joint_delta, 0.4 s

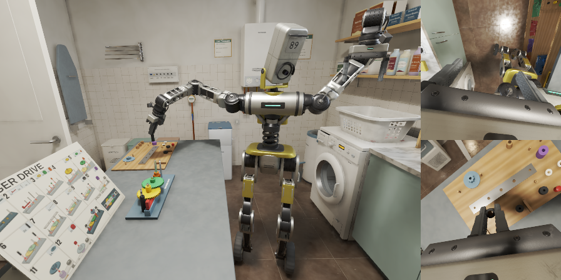R joints 54 119 -66 103 -105 77 90, 212 -675 183, -5 -48 -88, -99 12 0, 16. L joints 24 141 12 103 149 -110 19, 229 332 466, 0 0 -100, 0 -100 0, 110. Torso joints 463. Base. Camera 1208 17 507, -90 -30 -32, -30 95 -3

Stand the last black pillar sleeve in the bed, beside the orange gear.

R458358631524453644616484 B500500500
